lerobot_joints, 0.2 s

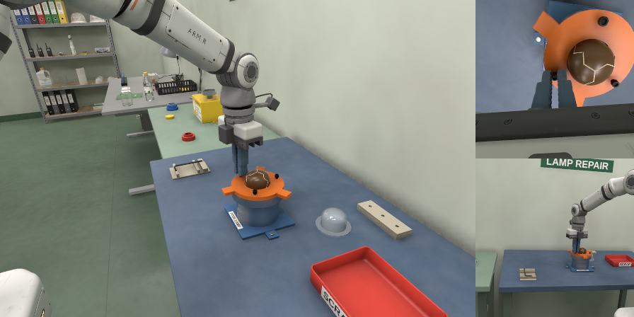R joints -24 33 88 0 59 -168, 595 240 115, -1 0 -100, 21 -98 0, 8. Torso joints 434. Camera 385 -311 419, 31 85 -42, 93 -36 -4
{"j1.pos": -24.1, "j2.pos": 33.4, "j3.pos": 87.8, "j4.pos": 0.2, "j5.pos": 59.3, "j6.pos": -167.9, "grip.pos": 7, "t1.pos": 433.6}

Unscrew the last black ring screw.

{"j1.pos": -24.1, "j2.pos": 33.4, "j3.pos": 88.0, "j4.pos": 0.2, "j5.pos": 59.1, "j6.pos": -170.1, "grip.pos": 0, "t1.pos": 433.6}
